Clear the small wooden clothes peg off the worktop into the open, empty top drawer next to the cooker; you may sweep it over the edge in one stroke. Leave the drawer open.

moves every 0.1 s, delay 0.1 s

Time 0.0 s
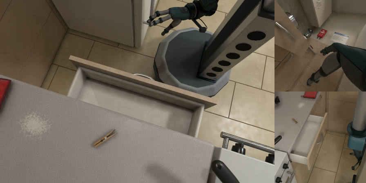C577 R522674361423554467446416489096t515488623i521606624m504606625e554584377

hold
R500497500
R500490500e499491500
R500483500e502483501
R500480500e503479501
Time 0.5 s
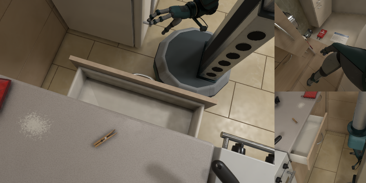C577 R522670361423554467446416489096t515488623i521606624m504606625e554580377

R500483500e503482501
R500490500e502489501
hold
hold
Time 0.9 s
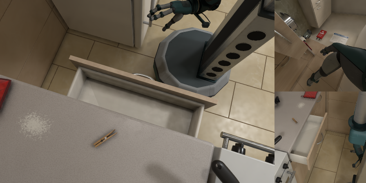C577 R522665361423554467446416489096t515488623i521606624m504606625e555575377

hold
hold
Rt514506501i500499500m500491500
Rt520514501i501493502m500479501
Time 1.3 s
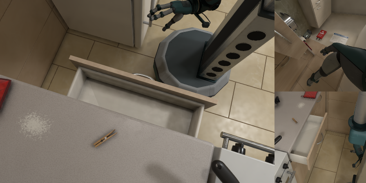C577 R522665361423554467446416489096t519489624i521605624m504604625e554575377

Rt518528502i501479504m500479500
Rt512533500i502478504m500482500
Rt508528498i502478501m500484499
Rt507516497i500478499m500488500
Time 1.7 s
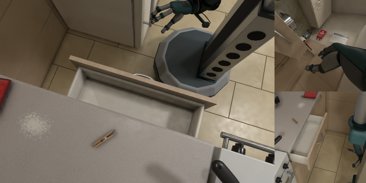C577 R522665361423554467446416489048t538519625i523584629m504581626e554575377

Rt507507497i499479497
Rt508502498i498479496
Rt509501497i498480493
Rt509501497i498484493
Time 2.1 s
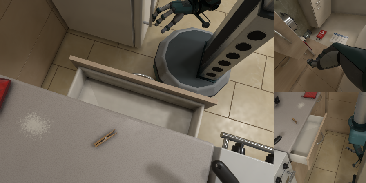C577 R522665361423554467446416489019t547530622i522557625m504571626e554575377

Rt509501497i499489494
Rt509501497i499493495
R499500500t509501496i499495495
R494499496499499501500t509501496i500496496
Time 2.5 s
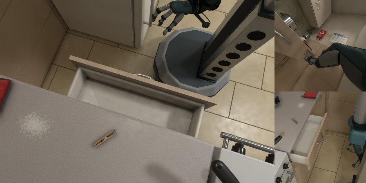C577 R522665361423554467446416489010t559531618i520541617m504571626e554575377

R487498491498498502500t508501495i500496495
R479497486497498503500t508501495i500497495
R473497482496497503500t508502495i500497495
R468494477495496504500t508502496i500498495
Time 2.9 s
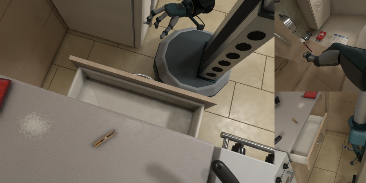C577 R515664356422550463449414491006t570533612i520536610m504571626e555575376

R465491474494496504500t507502496i500498495
R464488472494496504500t507502495i500498495
R465485470494495504500t507502495
R467482469494495504500t507502494
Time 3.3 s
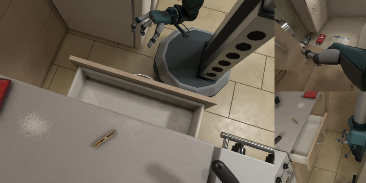C577 R500659345421541454455411496002t580536606i520534603m504571626e555575375

R468480468493495504500t506502494
R469478467493495504500t506503494
R472477466494495503500t506503494
R475477466495495502500t507503493
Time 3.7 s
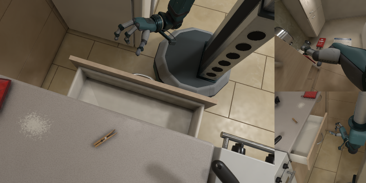C577 R486650330423532445461408501000t588539598i520533603m504571626e556575373

R500500500500500500500t509505489
Rt509506486
Rt509507485
Rt508507484
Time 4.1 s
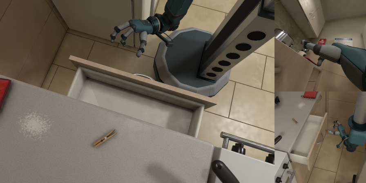C577 R484648329423531444462408502000t599545584i520533603m504571626e555574372

Rt506508484
Rt505507486
R496493492498498501500t503506488
R484473466493493503500t502504492
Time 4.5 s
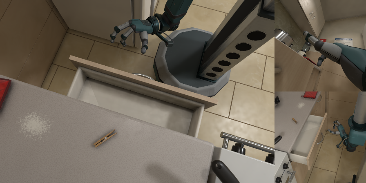C577 R484647327424530443462408503000t608555563i520533603m504571626e555574371

R473450438487488506500
R476447436487487506500
R490468461492492503500
R499488486
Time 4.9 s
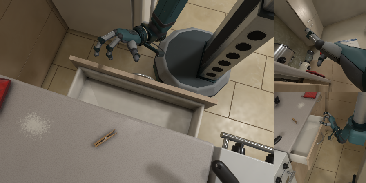C577 R475629304432515428467406512000t609557558i520533603m504571626e551570364

hold
hold
hold
hold
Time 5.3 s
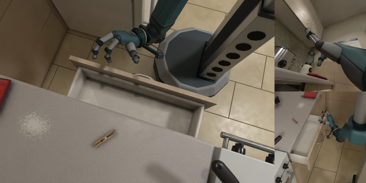C577 R475628304432514428467406512000t609557558i520533603m504571626e550569363

R507499492499497500500
R512498482498494499500
R513497473498493498500t500500499
R511496467499492497500t500501499
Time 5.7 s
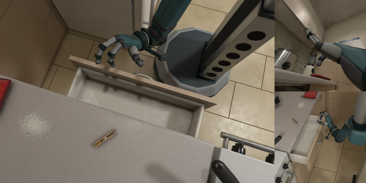C577 R479627297437514423465407512000t609557558i520533603m504571626e552570361

R508496461500492496500e507499491
R506495456502492495500t500501499e503496487
R506497453504492493500
R505498451505492492500e499490481
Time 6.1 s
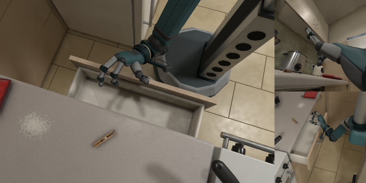C577 R482626279448520417457410505000t609558557i520533603m504571626e553568355

R504501450507492491500t500500499e499489481
R504503449510493490500e497486479
R500500500500500500500t500500499
hold
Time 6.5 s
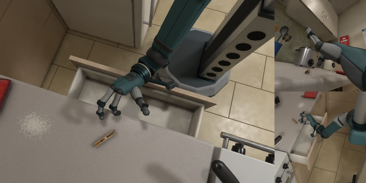C577 R483626261458532415448415494000t609558556i520533603m504571626e553564349

hold
Rt500501499
R500501500
Re498499499
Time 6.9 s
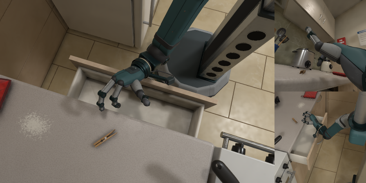C577 R483626268455527415451413498000t609559555i520533603m504571626e553566352

R503492500497500503500t500500499e496496495
R508479498492499507500t500500499e500498496
R513472496490498509500e502499496
R516470495489497510500e504500497
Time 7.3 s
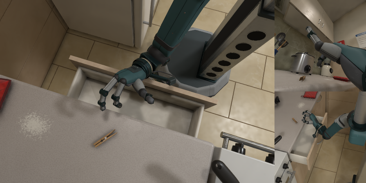C577 R485620267454518413457410504000t609559554i520533603m504571626e553565351

R514473495490497508500e501497494
R512479496492498506500e499496493
R508487496495499504500
R504494498498499502500e501500499
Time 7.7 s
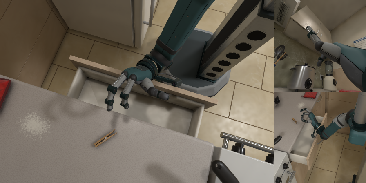C577 R491609264457502410467407514000t609559554i520533603m504571626e554564348

hold
hold
R500501500
R500505498501499497500
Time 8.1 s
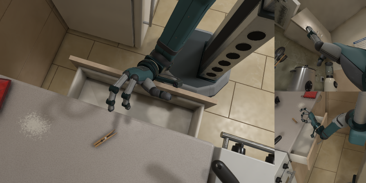C577 R491609264457501410467407515000t609559554i520533603m504571626e554564348

R500508496502498494500
R499512494503497491500
R498515492503496489500
R499517492503496487500
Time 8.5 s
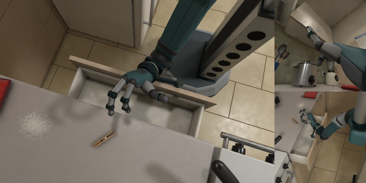C577 R491614262462509408455411510000t609559554i520533603m504571626e553563347

R499518492504496487500
R498519491504496486500
R498519490504496486500
R499518491504497486500
